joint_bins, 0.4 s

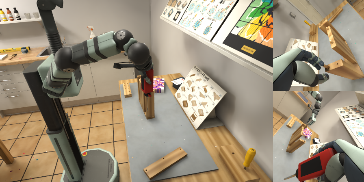R joints 146 37 27 51 56 -88 -128, 513 -352 472, 4 14 -99, 34 93 15, 25, tips -16 18 97, 19 50 103, 8 61 105, -10 61 102. L joints 106 47 85 90 59 -18 -96, 550 173 273, 0 0 -100, -55 84 0, 20, tips 12 -23 105, 20 -56 105, 5 -56 105, -8 -34 55. Torso joints 835. Base. Camera 447 -993 816, 4 85 -53, 99 -8 -7

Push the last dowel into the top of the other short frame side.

129 128 128 129 129 128 128 30 128 128 128 128 128 128 128 128 128 128 128 128 132 126 128 126 131 125 129 63 128 128 128 128 128 128 128 128 128 128 128 128 128 128 128 128
